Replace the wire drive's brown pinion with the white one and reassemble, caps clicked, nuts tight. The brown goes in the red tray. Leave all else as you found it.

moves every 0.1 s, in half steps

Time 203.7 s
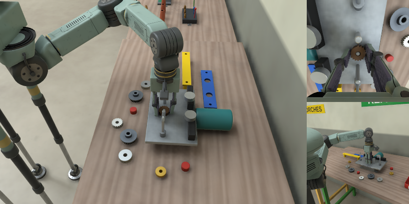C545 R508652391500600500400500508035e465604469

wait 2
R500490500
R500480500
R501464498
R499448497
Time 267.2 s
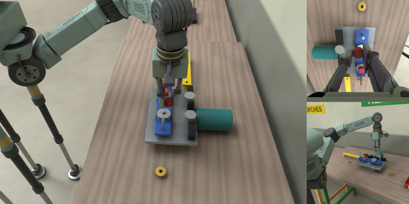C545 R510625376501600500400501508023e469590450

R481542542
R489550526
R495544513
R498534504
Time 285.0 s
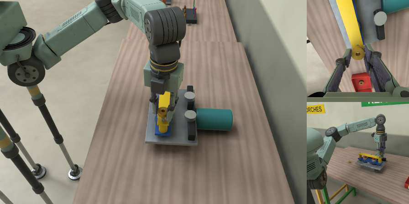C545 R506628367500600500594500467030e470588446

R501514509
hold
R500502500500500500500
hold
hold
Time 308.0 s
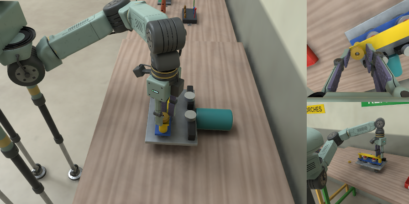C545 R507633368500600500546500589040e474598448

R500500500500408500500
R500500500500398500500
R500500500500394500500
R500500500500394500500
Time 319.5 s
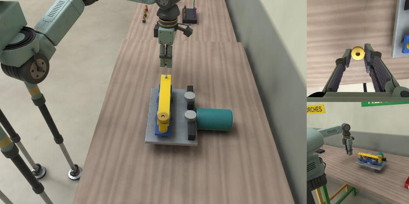C545 R513643447500600500489500401030e436594493

R495450448500392500500e519476475
R495444433500394500500e529484471
R494444426500394500500e531474463
R494448420500394500500e532472459
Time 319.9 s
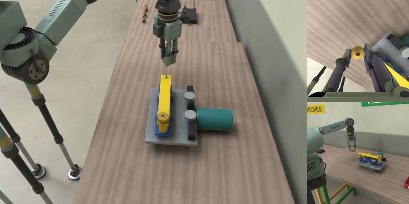C545 R512631433500600500564500423030e441588487

R493458422500392500500e539490462
R494474430499398502500e532490465
R495494444499416502500e528500475
R495510459500440500500e521508485
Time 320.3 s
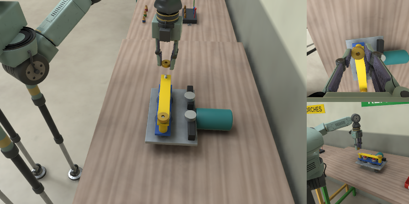C545 R510625418500600500599500486030e448586479

R499518476500468500500
R499518491498490499500
R499510497
hold
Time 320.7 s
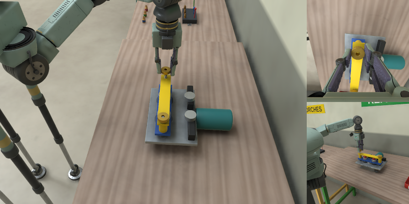C545 R510629415500600500600500501030e449588479

hold
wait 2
R500502500
hold
hold
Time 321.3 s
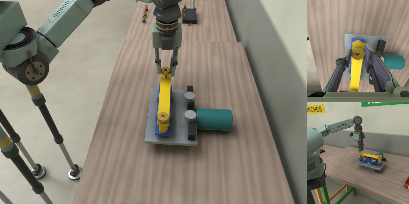C545 R510629415500600500600500501030e449588479

hold
R500502500
R502506501
R502510501
R500512500
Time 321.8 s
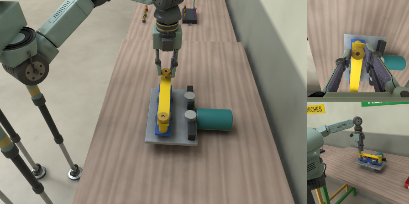C545 R510631415500600500600500501030e449588479

R498512499
R500512500500502500500
R500506500502516501500
R499502502502536501500
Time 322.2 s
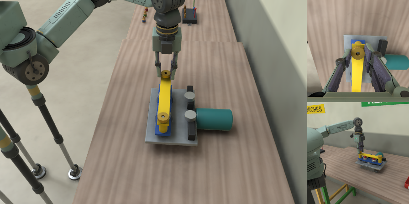C545 R510632415500600500600500492030e450589479

R499502502500568500500
R500502500500596500500
R500502500500606500500
R500502500500612500500
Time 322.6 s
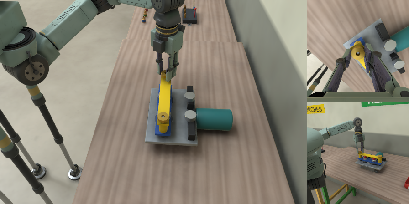C545 R510632415500600500571500429030e453595480

R500502500500612500500e507518503
R500502500499612502500
R500502500500610500500e502504501
R500502500500610500500e497498501
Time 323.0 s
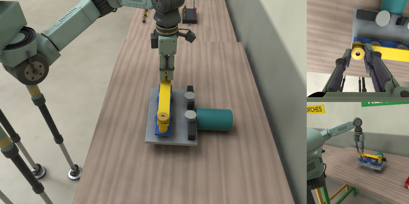C545 R510632415500600500494500400030e454598480

R500502500500612500500e502504501
R500502500499610502500e500500500
R500502500500608500500e501498498
R500502500500610500500e498496499
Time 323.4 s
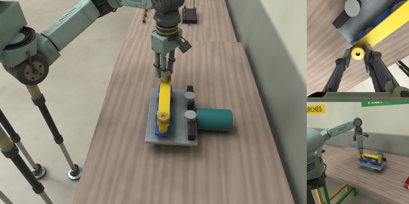C545 R510632415500600500422500438030e454598480

R501502498500610500500
R501502498500610500500e500498500
R501502498499612502500
R500502500500612500500e500500500
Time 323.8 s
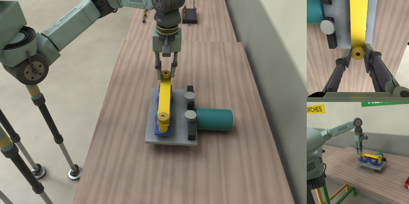C545 R510633415500600500401500516030e455599480

R500502500500608500500e497498501
R500500500500610500500e496494500
R500500500500610500500e497498501
R500500500500610500500e502504501
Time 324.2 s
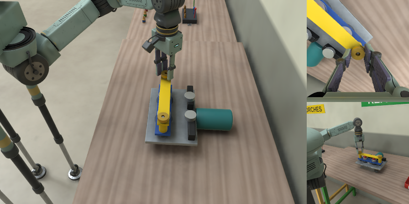C545 R510633415500600500446500584030e454598480

R500500500500610500500e500498500
R500500500500608500500
R500500500500598500500e498496499
R500500500500578500500e494488500
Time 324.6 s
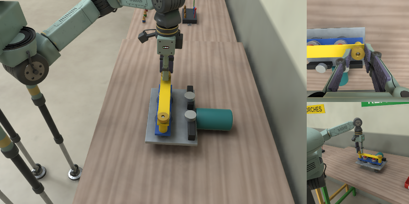C545 R510633415500600500518500598030e454598480

R500500500500546500500
hold
hold
hold
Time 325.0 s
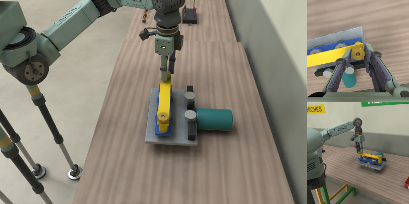C545 R510633415500600500531500595030e454598480

R500500500500484500509
R500500500500462500500
R500500500500432500500
R500500500500404500500
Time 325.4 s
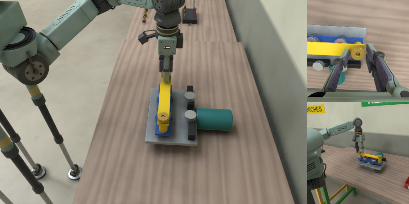C545 R510633415500600500494500600039e453596480

R500500500500392500500
R499500502500390500500
R499500502500390500500e493482497
R500500500500388500500e497492497
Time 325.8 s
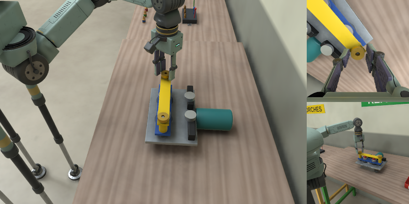C545 R510633415500600500422500562039e450590480

R501500498500390500500e501500498
R500500500500390500500e504508502
R500500500500390500500e502504501
R500500500500390500500e500500500
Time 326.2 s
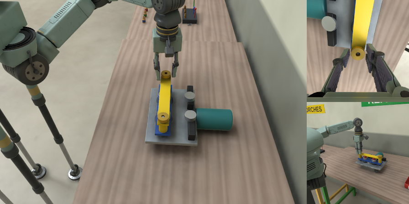C545 R510633415500600500401500484039e450590480

R500498500500388500500e498496499
R500500500500390500500e500500500
R500500500500388500500e500498500
R500500500500388500500e500500500
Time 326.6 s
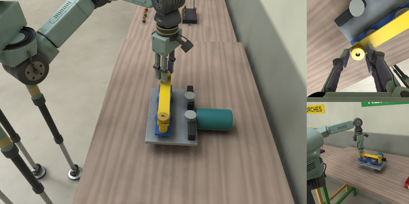C545 R510633415500600500446500416039e450590480

R500500500500390500500e498498499
R500500500500390500500e500500500
R500500500500390500500e500498500
R500500500500388500500e504506502
